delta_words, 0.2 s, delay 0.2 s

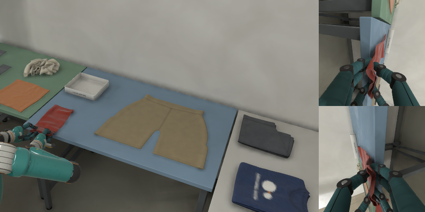R -487 1278 1380, 11 33 94, -10 94 -32, 0, tips 0 -9 147, 12 5 148, -12 5 147. L -573 1279 1410, 51 34 79, 11 -94 33, 0, tips 0 8 147, 12 -6 148, -12 -7 148. Base. Camera 2093, 5 60 80, 100 -9 0

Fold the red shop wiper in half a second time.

R up 1 tipaway 0t500517492i500486493m500489495 L up 1 tipaway 0 open 1t500481491i500513494m500515493 B500500500
